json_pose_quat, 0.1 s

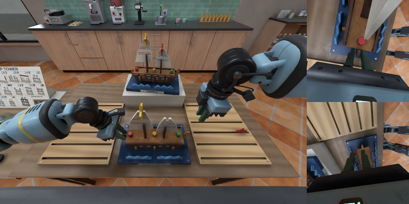R 418 -186 208, 1 5 -100, -100 0 -1, 20. L 403 141 75, 0 -41 -91, -100 0 0, 20. Base. Head 0 47. Camera 178 0 545, 68 0 -73, 0 -100 0
{"right": {"position": [0.418, -0.186, 0.208], "rotation": [0.022, -0.708, 0.705, 0.017], "gripper": 0.020}, "left": {"position": [0.403, 0.141, 0.075], "rotation": [0.151, 0.691, -0.691, 0.147], "gripper": 0.020}, "base": [0.000, 0.000, 0.000], "head": [-0.001, 0.820]}

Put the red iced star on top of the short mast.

{"right": {"position": [0.425, -0.246, 0.185], "rotation": [0.016, -0.709, 0.705, 0.010]}, "left": {"position": [0.402, 0.139, 0.075], "rotation": [0.152, 0.690, -0.691, 0.149]}}
